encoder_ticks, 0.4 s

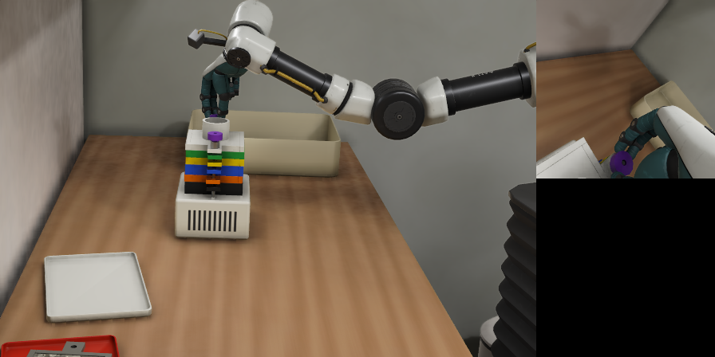R joints 71 12 49 -29 -98 56, 642 -445 205, 0 0 -100, 25 -97 0, 19, tips 14 31 124, 24 65 125, 6 66 125, -10 41 57, -22 41 52. Torso joints 297. Base. Camera 948 1263 623, -23 -93 -30, -97 22 5
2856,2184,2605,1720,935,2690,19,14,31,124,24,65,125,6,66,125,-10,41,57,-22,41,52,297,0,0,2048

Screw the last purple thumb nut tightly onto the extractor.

2906,2172,2497,1676,925,2807,29,14,27,124,24,69,125,6,70,125,-10,40,59,-21,40,53,297,0,0,2048
